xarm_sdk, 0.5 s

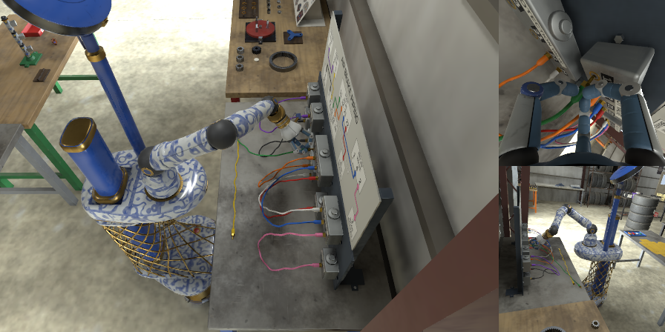R 655 143 207, 64 -33 -69, 32 -70 63, 8, tips 0 -14 133, 9 5 128, -8 10 134. Base. Camera 475 -745 1305, -4 59 -81, 100 3 -3
arm.set_servo_cartesian([655.0, 143.5, 206.8, 137.5, -20.0, 41.9])
arm.set_gripper_position(50)
arm.move_thumb(0.0, -13.7, 132.7)
arm.move_index(8.9, 4.8, 128.1)
arm.move_middle(-8.1, 10.0, 133.9)
base.move(0.0, 0.0, 0.0)

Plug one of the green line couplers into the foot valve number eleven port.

arm.set_servo_cartesian([663.0, 139.3, 204.6, 137.4, -20.1, 42.1])
arm.set_gripper_position(0)
arm.move_thumb(0.0, -9.1, 129.7)
arm.move_index(9.1, 4.7, 128.9)
arm.move_middle(-2.1, 3.1, 128.5)
